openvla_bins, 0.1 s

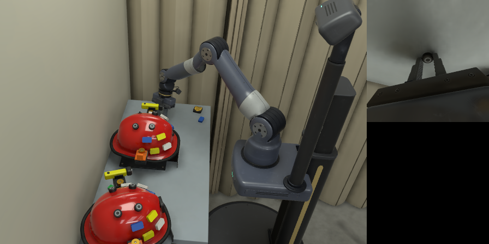R -114 -22 1834, -19 89 42, 83 37 -42, 27. Base. Camera 1125, 5 -79 -61

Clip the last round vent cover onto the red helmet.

128 129 128 128 128 127 1 128 128 128
